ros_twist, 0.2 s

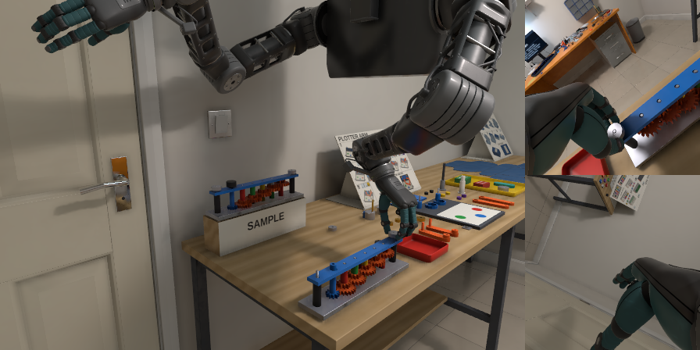R 744 -136 534, 53 -72 -44, 75 64 -15, 96, tips 15 -12 123, 21 106 124, 4 106 125, -13 107 122. L 121 127 93, -1 -1 -100, -12 -99 1, 21, tips 16 -29 124, 24 -66 125, 6 -64 125, -10 -42 57. Base. Camera 923 579 451, -62 -75 -23, -77 64 -2

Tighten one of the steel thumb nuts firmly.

right_twist: {linear: {x: 0.000, y: 0.000, z: 0.000}, angular: {x: 0.00, y: 0.00, z: 0.00}}
right_gripper: {position: 0.096}
right_thumb: {thumb_x: 0.000, thumb_y: 0.000, thumb_z: 0.000}
right_index: {index_x: 0.000, index_y: 0.000, index_z: 0.000}
right_middle: {middle_x: 0.000, middle_y: 0.000, middle_z: 0.000}
right_ring: {ring_x: 0.000, ring_y: 0.000, ring_z: 0.000}
left_twist: {linear: {x: 0.003, y: -0.002, z: 0.005}, angular: {x: 0.00, y: -0.02, z: -0.04}}
left_gripper: {position: 0.025}
left_thumb: {thumb_x: 0.000, thumb_y: 0.032, thumb_z: 0.006}
left_index: {index_x: 0.000, index_y: -0.027, index_z: 0.005}
left_middle: {middle_x: 0.000, middle_y: -0.022, middle_z: 0.006}
left_ring: {ring_x: 0.000, ring_y: 0.000, ring_z: 0.000}
cmd_vel: {linear: {x: 0.000, y: 0.000}, angular: {z: 0.00}}
